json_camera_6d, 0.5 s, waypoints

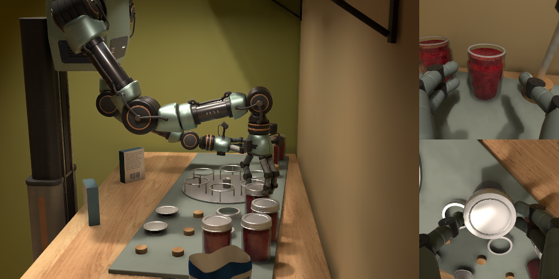R 131 125 1517, 0 97 23, 57 19 -80, 63, tips 0 -40 145, 12 40 147, -12 41 147. L 162 31 2029, 99 12 1, -1 23 -97, 79, tips 0 49 146, 12 -48 147, -12 -47 147. Base. Camera 587, -1 -97 -23
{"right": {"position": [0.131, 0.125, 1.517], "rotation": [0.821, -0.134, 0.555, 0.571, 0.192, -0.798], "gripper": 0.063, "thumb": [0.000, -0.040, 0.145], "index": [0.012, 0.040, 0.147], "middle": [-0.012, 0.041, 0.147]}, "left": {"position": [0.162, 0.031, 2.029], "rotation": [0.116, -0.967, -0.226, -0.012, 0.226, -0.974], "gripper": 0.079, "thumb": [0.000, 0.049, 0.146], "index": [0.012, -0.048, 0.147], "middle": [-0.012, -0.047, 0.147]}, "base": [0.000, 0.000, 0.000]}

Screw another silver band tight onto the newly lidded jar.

{"right": {"position": [0.131, 0.123, 1.517], "rotation": [0.808, -0.138, 0.572, 0.589, 0.189, -0.786], "gripper": 0.059, "thumb": [0.000, -0.040, 0.145], "index": [0.012, 0.040, 0.147], "middle": [-0.012, 0.041, 0.147]}, "left": {"position": [0.171, 0.034, 2.031], "rotation": [0.118, -0.967, -0.225, -0.001, 0.227, -0.974], "gripper": 0.080, "thumb": [0.000, 0.049, 0.146], "index": [0.012, -0.048, 0.147], "middle": [-0.012, -0.048, 0.147]}, "base": [0.000, 0.000, 0.000]}
